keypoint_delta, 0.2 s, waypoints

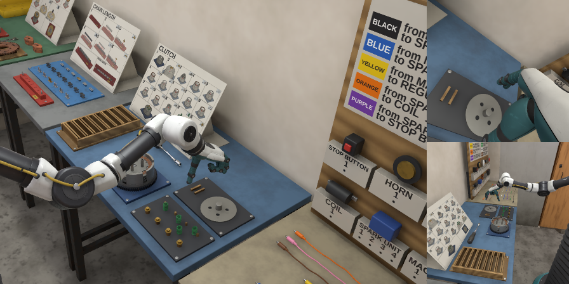R 39 854 1073, 0 100 0, 83 0 56, 96, tips 15 -12 123, 23 104 125, 6 106 126, -10 40 66, -21 39 60. Base. Camera 1852, 4 57 82, 100 -7 0

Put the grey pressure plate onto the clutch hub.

R500500501500501499500501499t500500500i500502500m500500500r500500500l500500500 B486472516
